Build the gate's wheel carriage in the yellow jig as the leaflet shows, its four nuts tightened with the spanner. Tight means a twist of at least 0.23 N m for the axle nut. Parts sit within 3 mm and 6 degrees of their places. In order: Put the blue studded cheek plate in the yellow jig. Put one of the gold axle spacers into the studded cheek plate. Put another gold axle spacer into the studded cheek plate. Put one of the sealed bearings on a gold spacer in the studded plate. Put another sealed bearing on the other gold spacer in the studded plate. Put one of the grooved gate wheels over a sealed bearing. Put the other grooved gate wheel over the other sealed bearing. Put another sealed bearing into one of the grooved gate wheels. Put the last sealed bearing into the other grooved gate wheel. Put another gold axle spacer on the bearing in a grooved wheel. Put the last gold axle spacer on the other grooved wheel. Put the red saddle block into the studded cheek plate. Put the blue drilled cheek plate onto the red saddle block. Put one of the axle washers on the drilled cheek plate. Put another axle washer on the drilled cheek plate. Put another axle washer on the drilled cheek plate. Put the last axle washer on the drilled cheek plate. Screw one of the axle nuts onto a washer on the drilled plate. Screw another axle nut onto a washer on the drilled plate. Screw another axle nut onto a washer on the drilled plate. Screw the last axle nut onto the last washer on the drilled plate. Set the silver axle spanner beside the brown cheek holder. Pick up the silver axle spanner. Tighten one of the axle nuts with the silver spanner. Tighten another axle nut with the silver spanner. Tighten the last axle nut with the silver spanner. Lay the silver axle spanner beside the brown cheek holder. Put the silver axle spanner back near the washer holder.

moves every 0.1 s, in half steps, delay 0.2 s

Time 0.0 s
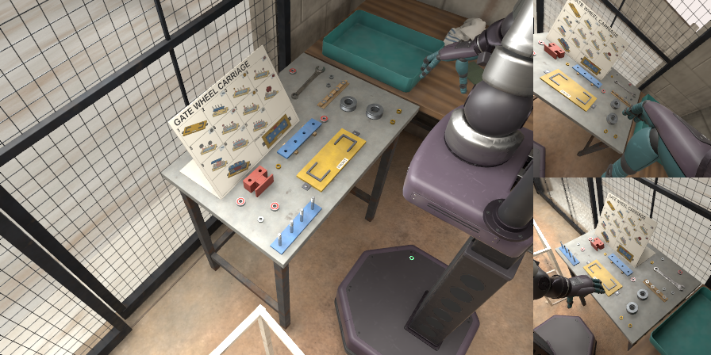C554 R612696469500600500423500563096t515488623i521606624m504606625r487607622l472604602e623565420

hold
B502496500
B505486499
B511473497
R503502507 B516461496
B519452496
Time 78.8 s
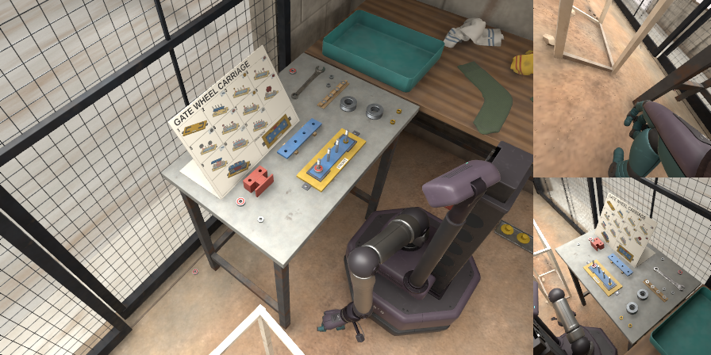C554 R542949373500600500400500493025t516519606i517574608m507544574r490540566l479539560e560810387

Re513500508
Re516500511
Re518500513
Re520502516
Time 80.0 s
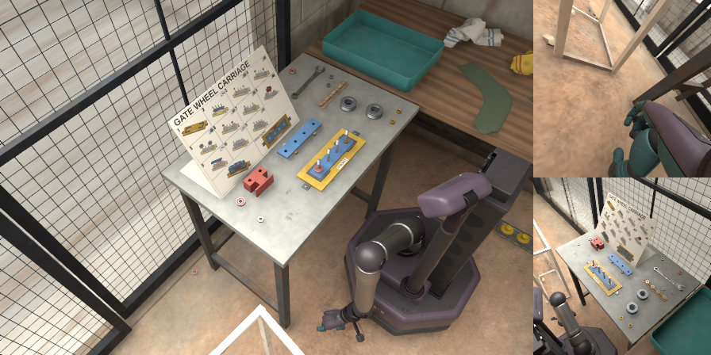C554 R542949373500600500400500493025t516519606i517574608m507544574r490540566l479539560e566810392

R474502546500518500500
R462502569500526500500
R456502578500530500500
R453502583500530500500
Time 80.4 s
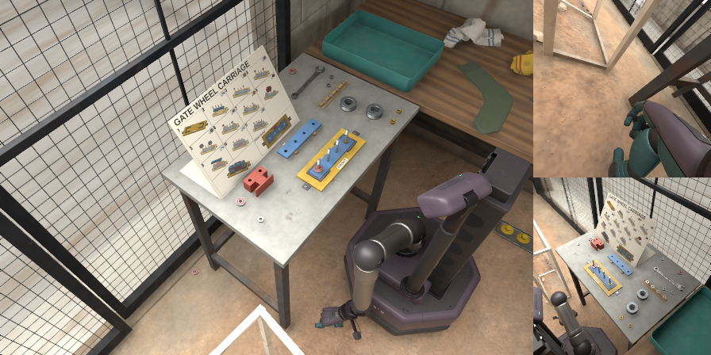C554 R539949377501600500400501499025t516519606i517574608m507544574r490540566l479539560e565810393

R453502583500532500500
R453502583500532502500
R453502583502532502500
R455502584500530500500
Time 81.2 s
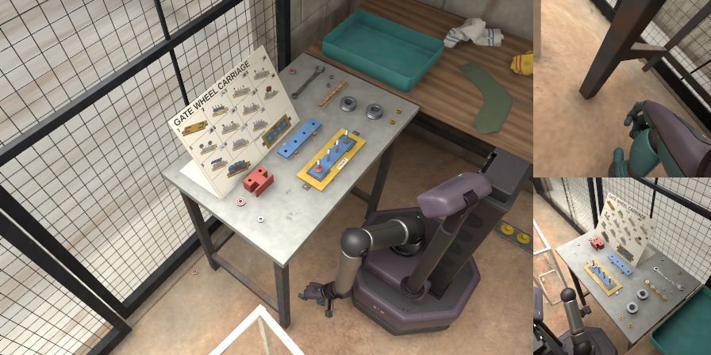C554 R523950406500600500406500535025t516519606i517574608m507544574r490540566l479539560e556811406

R452502581500514500500
R452502581500510500500
R450502581
R450500581
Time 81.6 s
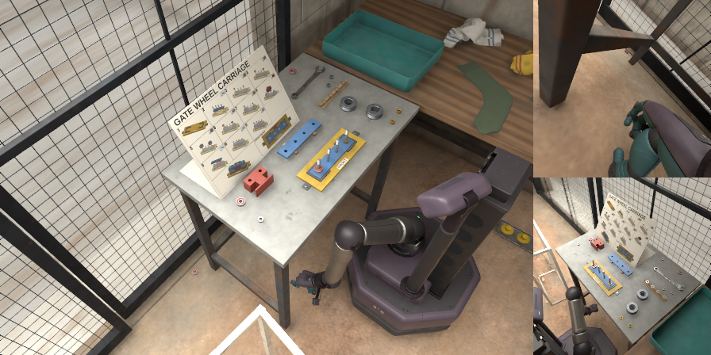C554 R515951420501600500411501545025t516519606i517574608m507544574r490540566l479539560e552812413

R450500581500498502500
R450500581500496502500
R450502581500494502500
R450502581
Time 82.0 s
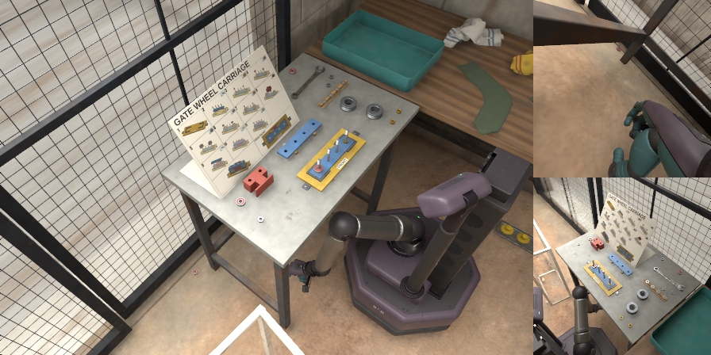C554 R507951432500600500411500546025t516519606i517574608m507544574r490540566l479539560e548813422

R450502581500494500500
R452500577
R458500568500496500500
R472498546
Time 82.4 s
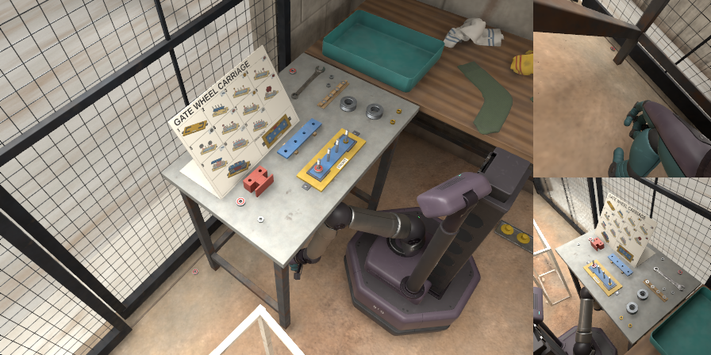C554 R498952446500600500410500543025t516519606i517574608m507544574r490540566l479539560e544814434

R486498524
hold
hold
hold
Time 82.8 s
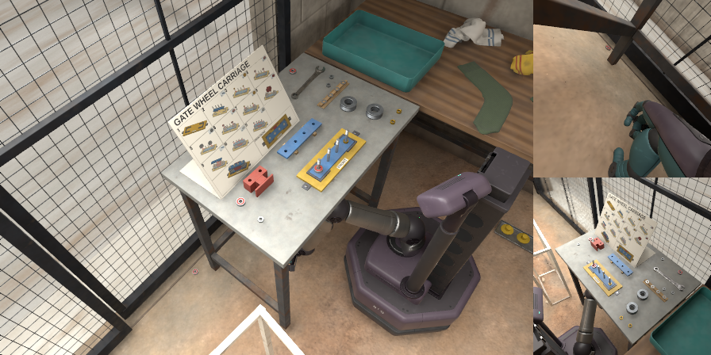C554 R492952455501600500409501541025t516519606i517574608m507544574r490540566l479539560e543816442

hold
hold
R498498498
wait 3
R479490506500492500500
R457480513500486500500
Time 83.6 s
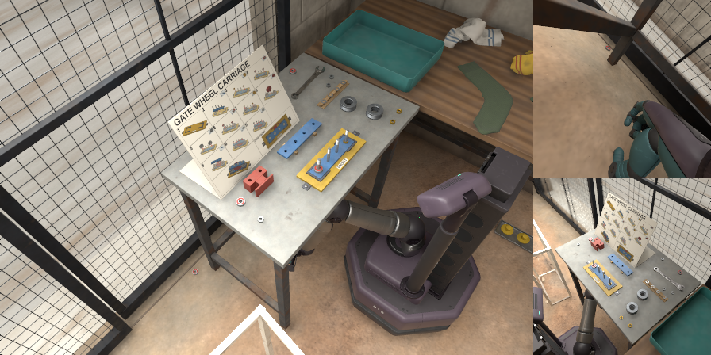C554 R492952455500600500409500541025t516519606i517574608m507544574r490540566l479539560e543816442

R435470521500480502500
R429466524500478502500
R423464525500476502500
R423462525500476500500
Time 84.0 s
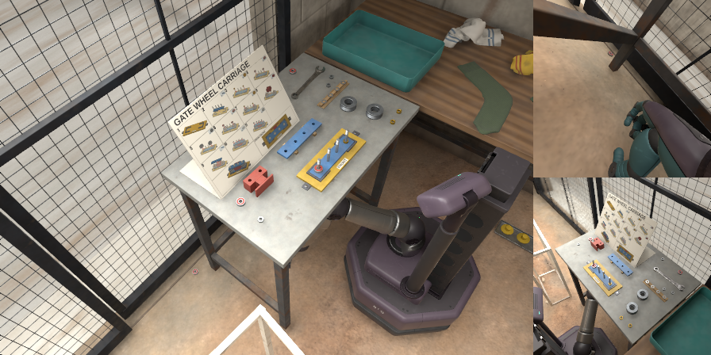C554 R485949457500600500406500534025t516519606i517574608m507544574r490540566l479539560e544815444

R423462525500476500500
R425460524500476500500
R427456524500476502500
R430450520500476502500
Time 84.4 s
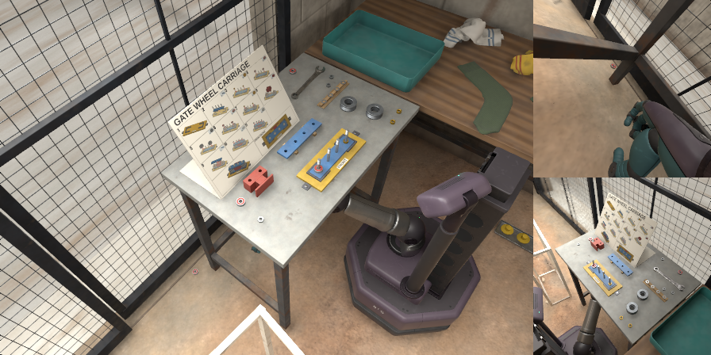C554 R471943461501600500402501520025t516519606i517574608m507544574r490540566l479539560e544815452

R436444519500478502500
R444440517500478502500
R453434514500480502500
R460432511500480500500
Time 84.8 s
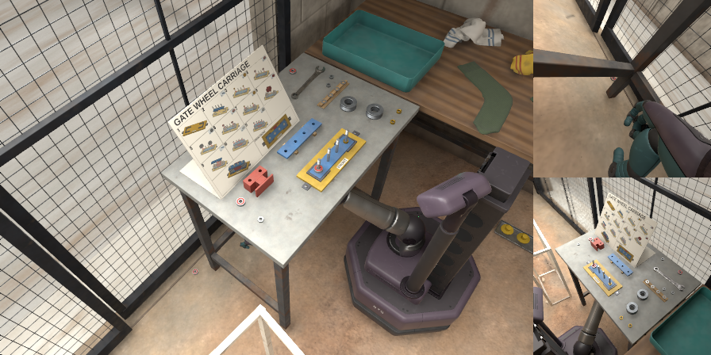C554 R459934465500600500400500506025t516519606i517574608m507544574r490540566l479539560e545817460

R464428508500482500500
R470428507500482500500
R475428506500484502500
R477434504500486502500
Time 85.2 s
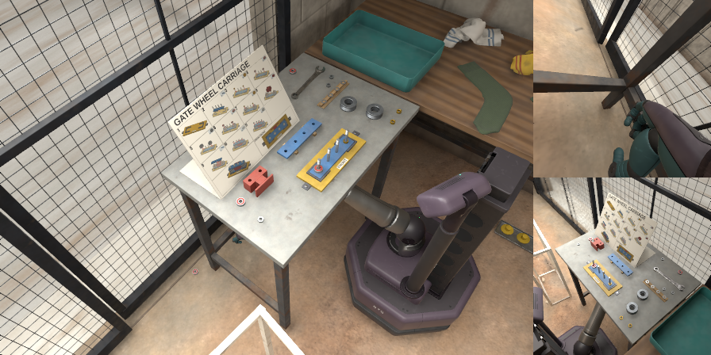C554 R452923467500600500400500494025t516519606i517574608m507544574r490540566l479539560e547816465

R485454504500490500500
hold
hold
hold
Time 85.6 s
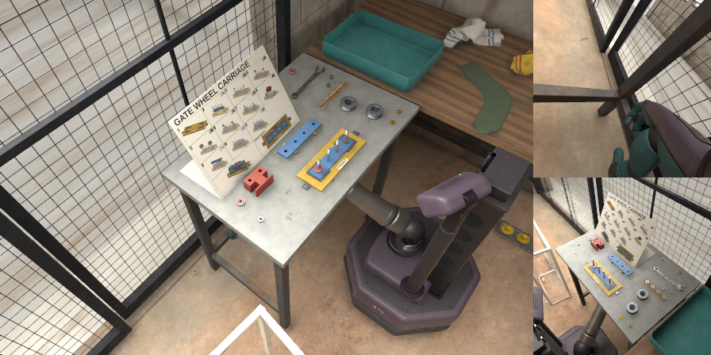C554 R448913467500600500401500486025t516519606i517574608m507544574r490540566l479539560e550814468

R500498500
hold
B501501504
B505504516
B510507532
B515511548
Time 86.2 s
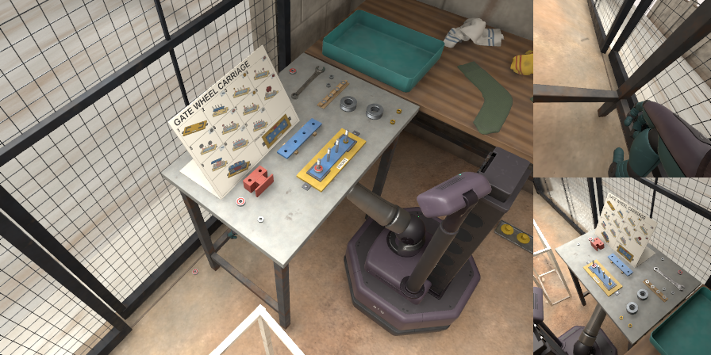C554 R448913468500600500401500486025t516519606i517574608m507544574r490540566l479539560e549814468

B518514559
B520516566
B520516567
B519515564
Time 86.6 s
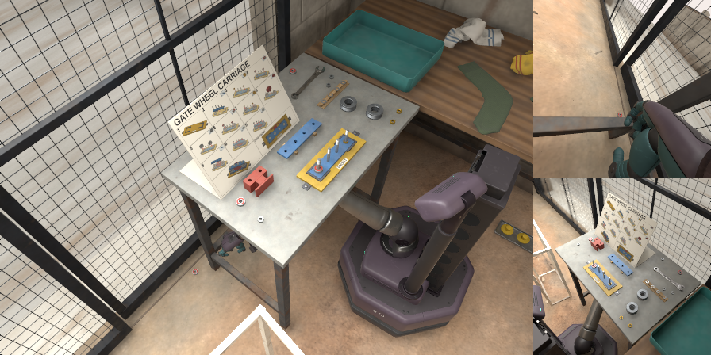C554 R438913443500600500404500473025t516519606i517574608m507544574r490540566l479539560e538814457

B516513556
B512511543
B508507528
B504502512
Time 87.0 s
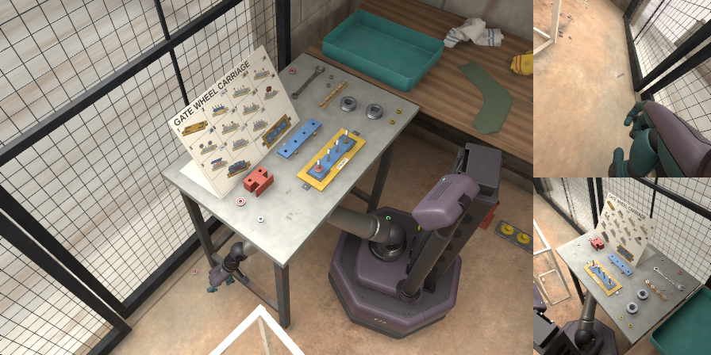C554 R429913405500600500411500455025t516519606i517574608m507544574r490540566l479539560e524814439

hold
hold
hold
hold
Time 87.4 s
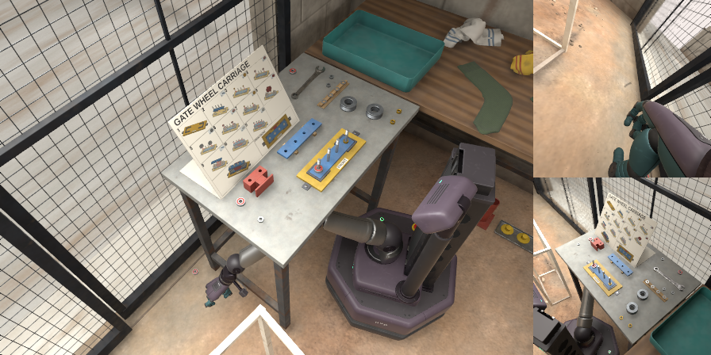C554 R427913395500600500413500450025t516519606i517574608m507544574r490540566l479539560e521814433

hold
hold
B508503500
B522507500
B537512499
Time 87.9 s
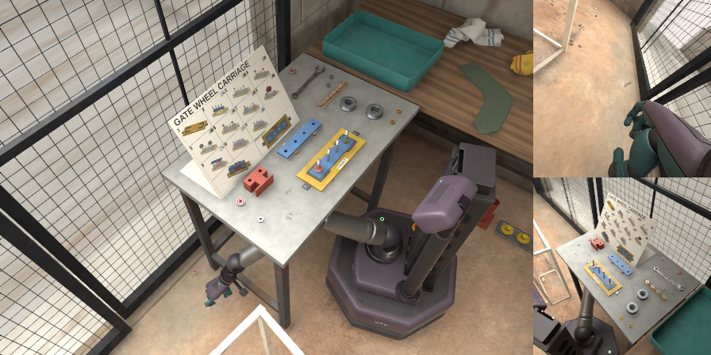C554 R427913396500600500413500450025t516519606i517574608m507544574r490540566l479539560e521814434

B547516499
B552518499
B553518500
B548516500
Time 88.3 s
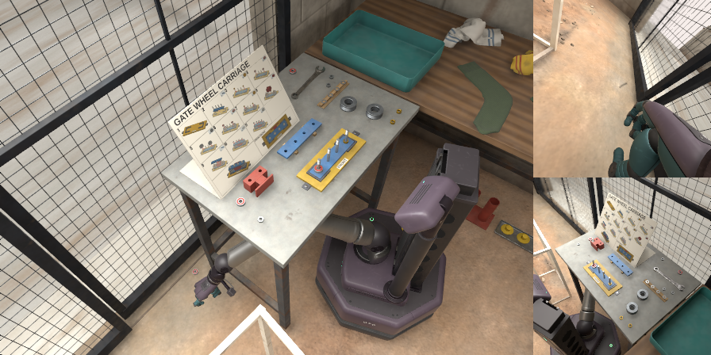C554 R413913396500600500413500450025t516519606i517574608m507544574r490540566l479539560e506814434

B539513500
B525508499
B511503499
hold
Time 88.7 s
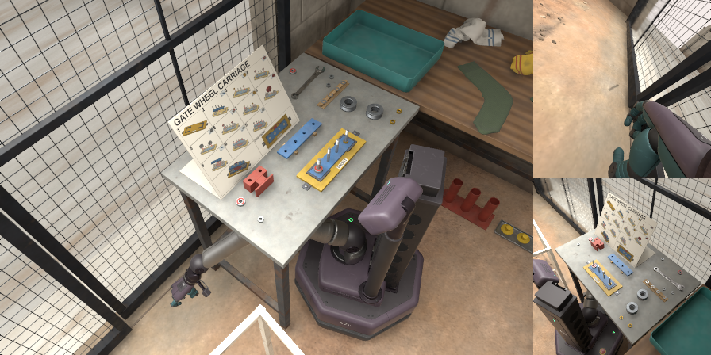C554 R390913396500600500413500450025t516519606i517574608m507544574r490540566l479539560e484814434

hold
hold
hold
hold
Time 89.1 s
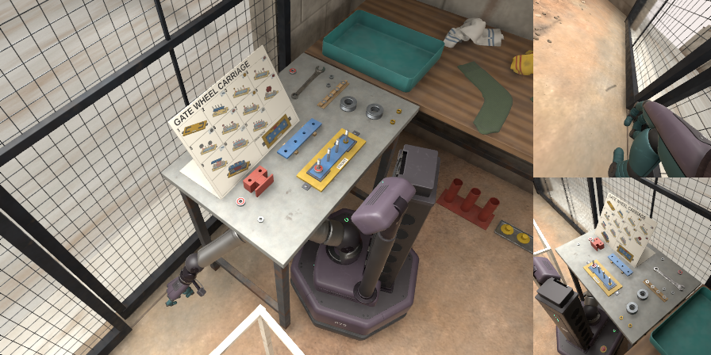C554 R388913397500600500413500451025t516519606i517574608m507544574r490540566l479539560e482813435

hold
R493508515500514500500t500501500i500498499
R489518529500528500500t500505499i500494498m500500498r500500499l500500498
R483528542500540500500t500502500i500498499m500499500r499500500l500501500
